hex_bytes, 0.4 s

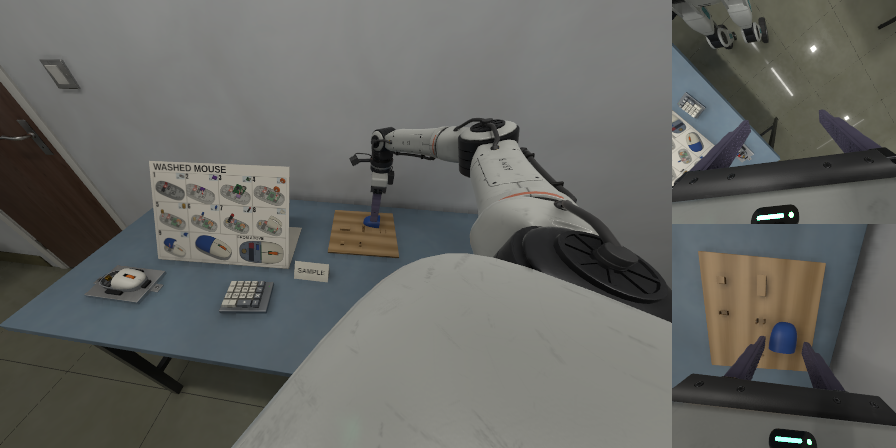R 139 485 651, 0 100 0, 17 0 99, 68. L -550 124 -63, 0 100 0, -61 0 -79, 128. Base. Head -52 40. Camera 545, 0 64 77, 100 0 0

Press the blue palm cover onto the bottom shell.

8047F2902800800800771800800800800800800000800800800800800
